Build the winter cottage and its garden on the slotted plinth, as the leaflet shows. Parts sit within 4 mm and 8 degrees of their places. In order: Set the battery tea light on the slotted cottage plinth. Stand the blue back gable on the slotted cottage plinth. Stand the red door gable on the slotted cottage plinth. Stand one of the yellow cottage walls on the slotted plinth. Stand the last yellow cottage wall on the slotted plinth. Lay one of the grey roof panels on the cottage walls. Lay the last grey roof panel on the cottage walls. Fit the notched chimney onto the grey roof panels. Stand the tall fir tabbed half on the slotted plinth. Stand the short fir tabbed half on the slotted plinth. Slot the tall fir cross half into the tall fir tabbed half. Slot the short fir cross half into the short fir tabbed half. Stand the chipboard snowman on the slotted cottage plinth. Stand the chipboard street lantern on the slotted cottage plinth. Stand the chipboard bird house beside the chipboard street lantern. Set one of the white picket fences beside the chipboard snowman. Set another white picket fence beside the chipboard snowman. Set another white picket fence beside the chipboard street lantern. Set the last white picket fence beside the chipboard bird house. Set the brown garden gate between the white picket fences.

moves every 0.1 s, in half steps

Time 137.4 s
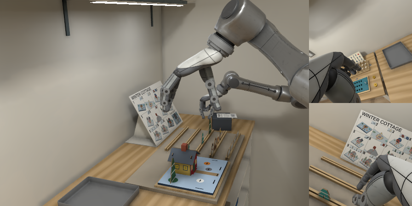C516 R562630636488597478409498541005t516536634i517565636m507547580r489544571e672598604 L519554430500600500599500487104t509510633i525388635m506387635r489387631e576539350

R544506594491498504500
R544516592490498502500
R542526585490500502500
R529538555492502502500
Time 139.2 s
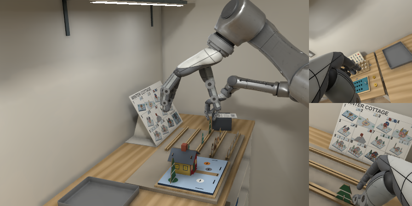C516 R571640655486594469408499540005t516536634i517565636m507547580r489544571e672592609 L519554431500600500599500487104t509510633i525388635m506387635r489387631e576539350

R497526488
R496534484
R496536484t500502500i500498500
R496536484t501505500i501494500
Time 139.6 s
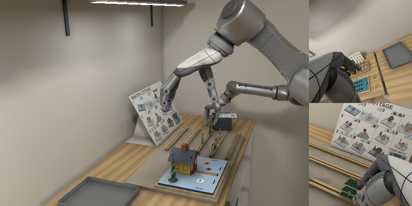C516 R570648653486594468408500540003t516537634i517564636m507547580r489544571e671595607 L519554431500600500599500487104t509510633i525388635m506387635r489387631e576539350

R497530488t501505500
R498516492t501505500i501494500
Rt501504500i500494500
Rt501504500
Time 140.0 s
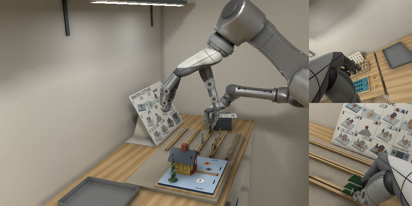C516 R570651652486594468408500540000t517541635i518558636m507547580r489544571e670596605 L519554431500600500599500487104t509510633i525388635m506387635r489387631e576539350

R501498498t500502499
Rt501506498i501494498m500500497r500500498
R501498498t501507497i501495498r500500497
R501494498i501496498m500500496r500500497
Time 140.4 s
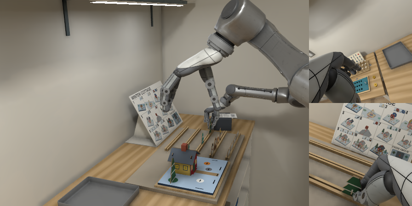C516 R570651652486594468408500540000t517540635i518555635m507547577r489544569e670597605 L519554431500600500599500487104t509510633i525388635m506387635r489387631e576539350

R501478498t501507498i501497499m500500497r500500497
R500458492500498500500t501507498m500500497r500500497
R488444468500488500500t501507498m500500497r500500497
R474440442498478500500
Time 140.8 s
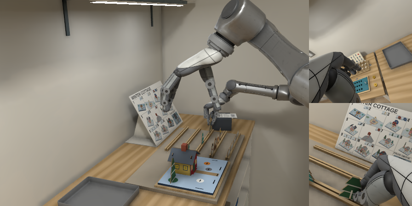C516 R568643647488594468406500535000t517540635i519555635m507547573r489544565e671595607 L519554431500600500599500487104t509510633i525388635m506387635r489387631e576539350

R462442423498472500500i500498499m500500498r500501498
R455450412499470502500
R454454408499468502500
R456456406498468500500
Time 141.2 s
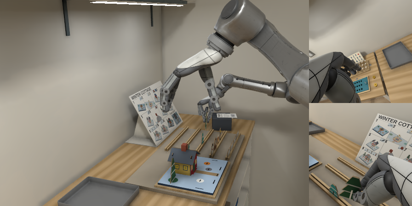C516 R559633629494594466401499514000t517540635i518555635m507547572r489545564e667593609 L519554431500600500599500487104t509510633i525388635m506387635r489387631e576539350

R456456406500468500500
R454458406499468502500
R454460406499468502500
R454462406498470500500
